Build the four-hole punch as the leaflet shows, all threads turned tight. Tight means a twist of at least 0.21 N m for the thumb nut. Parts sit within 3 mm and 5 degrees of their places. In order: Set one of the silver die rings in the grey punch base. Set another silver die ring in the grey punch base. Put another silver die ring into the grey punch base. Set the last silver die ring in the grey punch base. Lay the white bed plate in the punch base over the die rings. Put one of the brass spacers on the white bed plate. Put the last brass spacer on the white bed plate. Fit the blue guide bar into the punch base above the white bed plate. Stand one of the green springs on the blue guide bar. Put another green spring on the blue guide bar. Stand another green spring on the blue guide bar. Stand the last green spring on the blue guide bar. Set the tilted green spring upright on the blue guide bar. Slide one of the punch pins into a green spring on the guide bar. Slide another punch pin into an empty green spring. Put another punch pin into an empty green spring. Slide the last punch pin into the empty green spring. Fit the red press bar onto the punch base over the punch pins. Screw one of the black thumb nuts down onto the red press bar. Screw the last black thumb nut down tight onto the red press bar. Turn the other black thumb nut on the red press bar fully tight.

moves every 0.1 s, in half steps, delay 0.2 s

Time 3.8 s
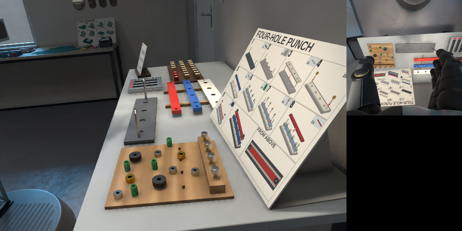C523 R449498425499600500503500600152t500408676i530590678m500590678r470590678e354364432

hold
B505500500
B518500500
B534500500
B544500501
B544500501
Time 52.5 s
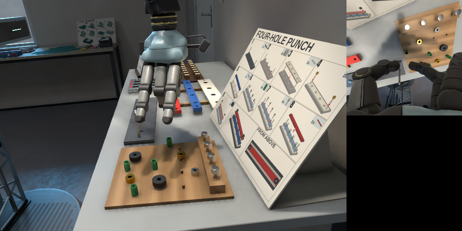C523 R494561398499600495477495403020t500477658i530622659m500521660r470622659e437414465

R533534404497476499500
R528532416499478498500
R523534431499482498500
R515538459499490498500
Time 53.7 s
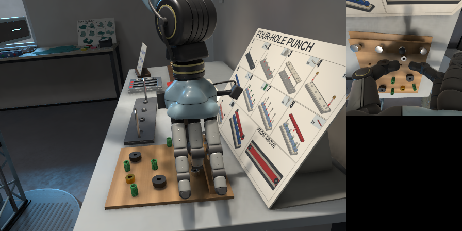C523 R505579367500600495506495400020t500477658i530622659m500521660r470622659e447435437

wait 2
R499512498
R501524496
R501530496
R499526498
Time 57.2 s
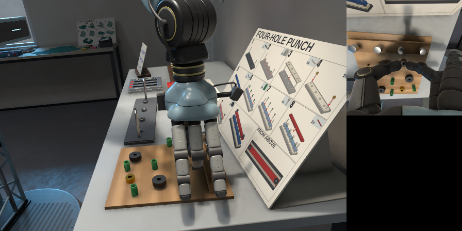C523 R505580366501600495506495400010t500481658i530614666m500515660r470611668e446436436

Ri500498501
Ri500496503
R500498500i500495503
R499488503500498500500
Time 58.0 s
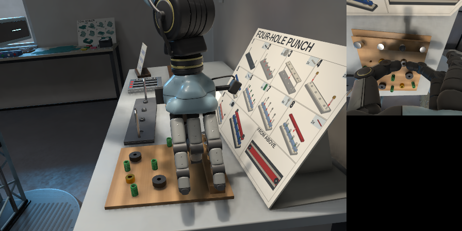C523 R503575368501600495513495401010t500481658i530610668m500515660r470610668e444430438

R448446575501444502500
R445450580501440502500
R444456583501438502500
R441464586501436502500
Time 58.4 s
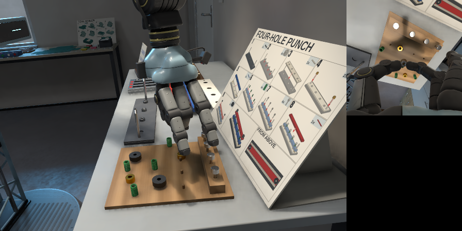C523 R493563384503600495551494414010t500481658i530610668m500515660r470610668e434409443

R439474587501434502500
R440488589501432502500
R441500588501434502500
R445518580501438502500
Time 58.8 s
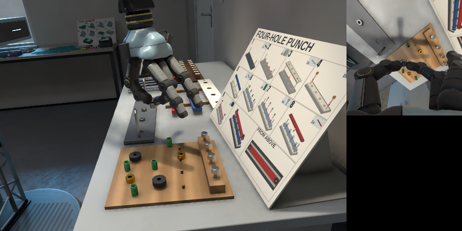C523 R481558400505600497583494444010t500481658i530610668m500515660r470610668e425397445

R452536569501446502500
R468556547501466502500
R484568522501484502500
R496562508
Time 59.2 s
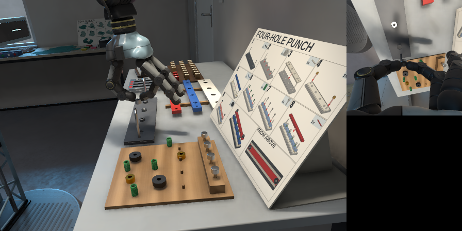C523 R470563417505600499599494484010t500481658i530610668m500515660r470610668e419390443

R499548503
R498532501502500499500
R500520500
hold
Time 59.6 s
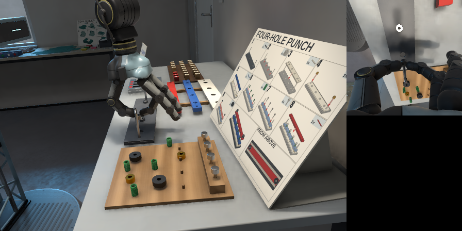C523 R469575419505600499599495488010t500481658i530610668m500515660r470610668e425398440

hold
hold
hold
hold
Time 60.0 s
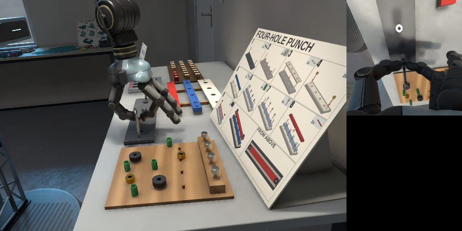C523 R469577419505600500599495489010t500481658i530610668m500515660r470610668e426400438

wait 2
R500510500
R498520501
R498526501
R498526501
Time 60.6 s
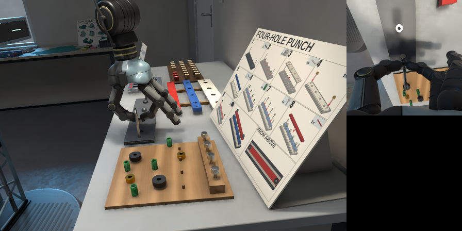C523 R469578419505600500599495488010t500481658i530610668m500515660r470610668e427401437

R499522503
R500518500
R500514500
R498510501
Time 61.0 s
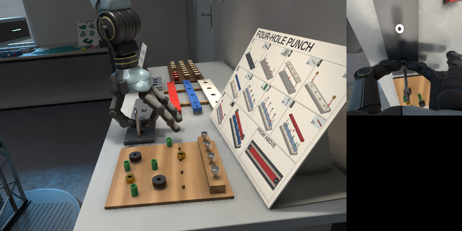C523 R468583419505600500599495488010t500481658i530610668m500515660r470610668e430405436

R500508500
R500506500m500498499
R500504500t500501500m500499500
Rt500499500m500501500
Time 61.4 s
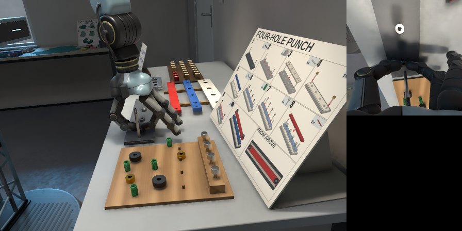C523 R468586419505600500599495488010t500481658i530610668m500515660r470610668e431407435

hold
Rt500498500m500502500
Rt500498500
Rt500496500i500503498m500504500r500503498
Rt500497500i500509494m500504500r500508494
Rt500498500i500510493r500511492
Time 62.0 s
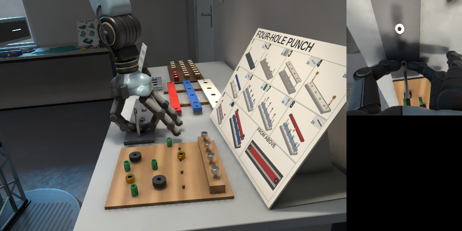C523 R468586419505600500599495488014t500479658i530610668m500516660r470611668e431407434

Ri500510493m500502500r500510492
Ri500506495
Ri500504496r500504497
hold
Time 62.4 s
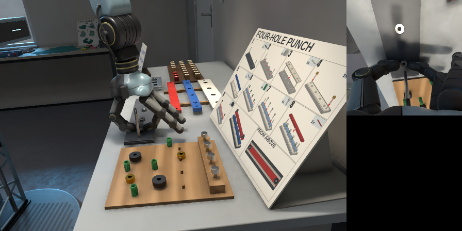C523 R468586419505600500599495488020t500477658i530621660m500520660r470621660e431407434

hold
R500488500i500501499
R503474501
R512460517e486472539
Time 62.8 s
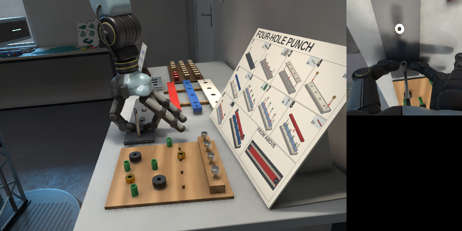C523 R468585419505600500599495488020t500477658i530624657m500520660r470625657e431406435

R524454534
R545460556
R555470568
R555478568
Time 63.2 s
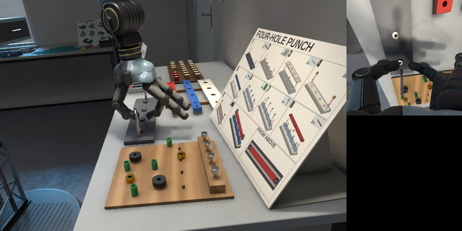C523 R474576426505600500599495488020t500477658i530624657m500520660r470625657e428401445

R548482560
R537484546
R529488536
R519492525
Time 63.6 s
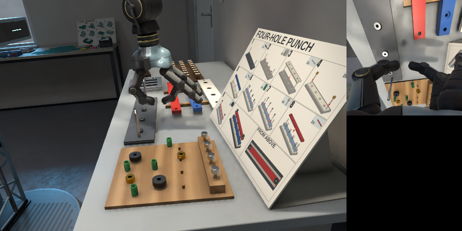C523 R484572439505600500599495488020t500477658i530624657m500520660r470625657e428401459

R512496515
hold
hold
R500500500
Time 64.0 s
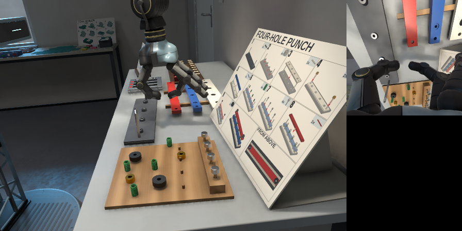C523 R487571442505600499599495488020t500477658i530624657m500520660r470625657e428402462

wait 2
Rt500492508i500496504m500508507r500495504
Rt500474518i500485511m500530518r500485511
Rt500448520i500475517m500548519r500474517
Rt500445512i500472517m500554510r500473516
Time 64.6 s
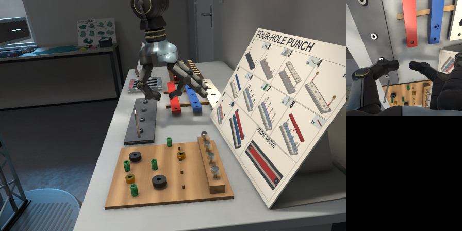C523 R487571442505600500599495488029t500473662i530622659m500525665r470622660e429402462

Rt500454501i500480511r500480511
Rm500518498
Rm500511498
Rt500495498
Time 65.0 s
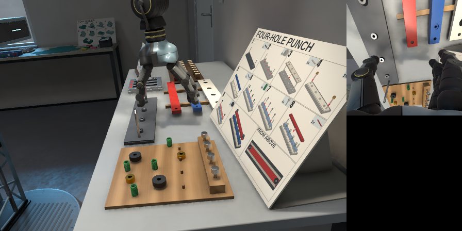C523 R487571442505600500599495488144t500415679i530593677m500582680r470593677e429402462

R500498500t500500499i500497500m500500499r500498500
R500492500t500504500i500494500m500493500r500494500
R500482500t500508500i500492500m500490500r500492500
R503466501t500509499i500491499m500490499r500490499
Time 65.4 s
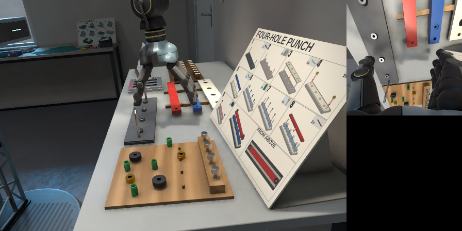C523 R487571442505600500599495488152t500410676i530588678m500585679r470588679e428401462

R508456510t500510499i500490499m500490499r500490499
R524466532501496502500t500508499i500490499m500490499r500490499
R542486553499494504500t500507500i500490500m500490500r500490500
R554500564499492504500t500507500i500490500m500490500r500490500
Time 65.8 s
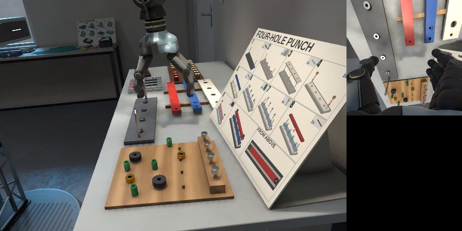C523 R488564444505600500599495489130t500420676i530576678m500573678r470576678e425398463

R555502568499492503500t500507500i500489501m500489500r500489500e518532551
R555502568501492502500t500508499i500488500m500489500r500489500e517532549
R555502568501492502500t500508499i500488500m500488500r500489500
R554504566501492502500t500509500i500488500m500488500r500489500
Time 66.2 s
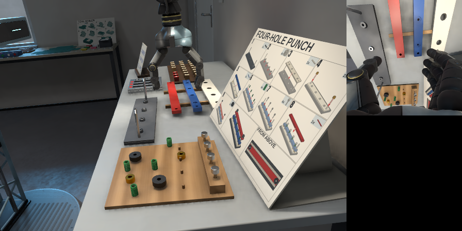C523 R501563460502600500600498495106t500430676i530562678m500559678r470562678e428404476

R553504567501494502500t500509500i500489500m500489500r500488500
R553502568500494500500t500510500i500495500m500495500r500489500
R553504567500492500500t500511500i500495500m500496500r500495500
R552504565502492499500t500511500i500495500r500497500
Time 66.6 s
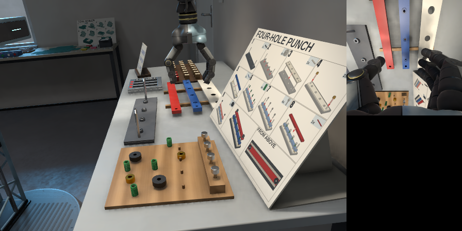C523 R511564472500600500600500500086t500438676i530550678m500547678r470550678e431410482

R551502563502492499500t500510500
R547502558500494500500t500501500i500499500m500498500r500498500
R541504551499494498500t500501500i500498500m500498500r500497500
R532516538t500502500i500499500m500499500r500499500
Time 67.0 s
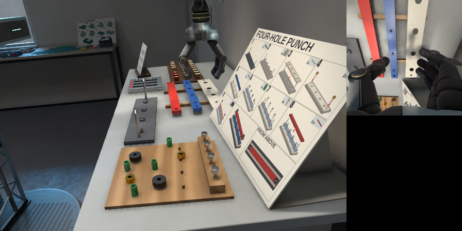C523 R523565488499600500600501506072t500449676i530545678m500545678r470545678e435421489

R521526524502498499500t500502500
R510530511502498499500t500504500i500499500m500499500r500499500
R503528501t500502500i500500501m500501500r500501500
R499518498t500502500i500499500m500499500r500499500
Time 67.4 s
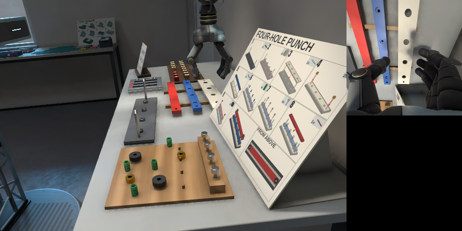C523 R528569494499600500600501508070t500450676i530544678m500544678r470544678e437426491

R498512501t500502500i500501500m500501500r500501500
Ri500500499
R500502500
hold
